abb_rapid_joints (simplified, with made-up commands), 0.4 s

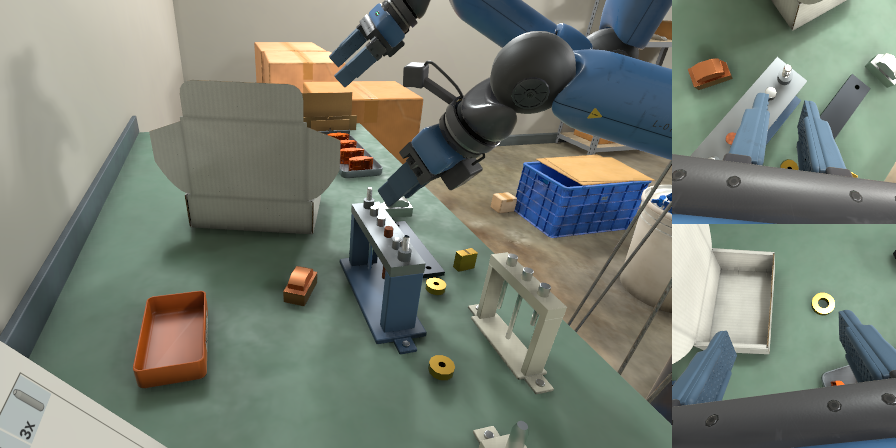R joints 11 6 112 4 -72 161, 608 -298 267, 72 -6 -69, 8 -98 17, 94. L joints -16 3 99 21 -69 147, 537 9 158, 43 -47 -77, -74 -68 0, 29. Torso joints 845. Base. Camera 646 540 399, -4 -87 -49, -100 3 3
T_ROB_R: MoveAbsJ [10.5,6.3,112.2,4.1,-72.5,161.0], v10, fine, tool0;
T_ROB_R: g_MoveTo 94.0;
T_ROB_L: MoveAbsJ [-15.9,3.2,99.2,20.8,-68.8,146.7], v10, fine, tool0;
T_ROB_L: g_MoveTo 28.8;
Set_torso [845.0];
Set_base [0.0,0.0,0.0];

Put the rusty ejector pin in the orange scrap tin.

T_ROB_L: MoveAbsJ [-8.9,4.7,98.4,24.3,-72.1,140.3], v150, fine, tool0;
